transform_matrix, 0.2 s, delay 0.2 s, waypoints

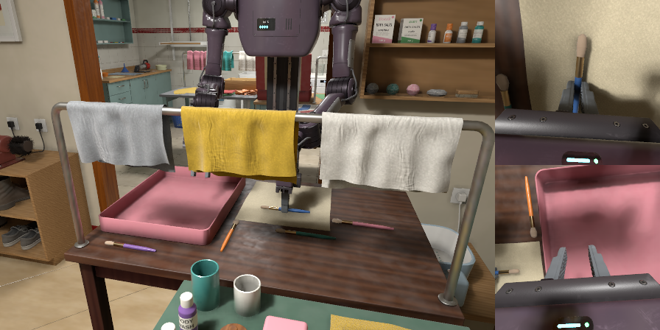R 495 -161 132, 34 0 -94, 0 -100 0, 34. L 440 92 18, 0 0 -100, -100 -1 0, 10. Base. Camera 1380 200 510, -91 -22 -35, -24 97 0
right matrix: 0.940 0.002 0.342 0.495 0.001 -1.000 0.003 -0.161 0.342 -0.002 -0.940 0.132; gripper: 0.034
left matrix: 0.006 -1.000 -0.003 0.440 -1.000 -0.006 -0.001 0.092 0.001 0.003 -1.000 0.018; gripper: 0.010
base: 0.000 0.000 0.000

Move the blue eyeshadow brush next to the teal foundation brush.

right matrix: 0.943 0.002 0.334 0.495 0.001 -1.000 0.002 -0.160 0.334 -0.002 -0.943 0.131
left matrix: 0.005 -1.000 0.000 0.440 -1.000 -0.005 -0.003 0.091 0.003 0.000 -1.000 0.016; gripper: 0.008
